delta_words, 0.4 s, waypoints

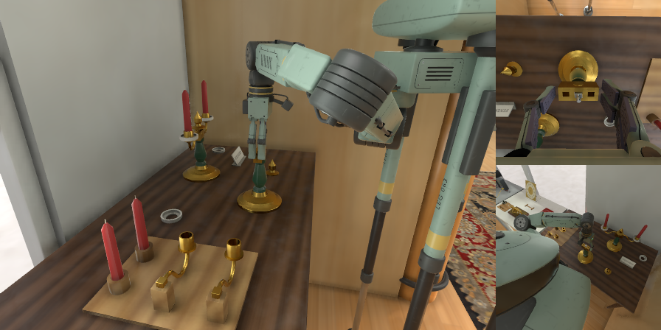R 33 270 773, 0 100 0, -23 0 -97, 78. Base. Camera 440, 0 38 92, 100 0 0

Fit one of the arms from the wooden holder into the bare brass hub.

R left 16 up 52 near 18 close 26 B500500500
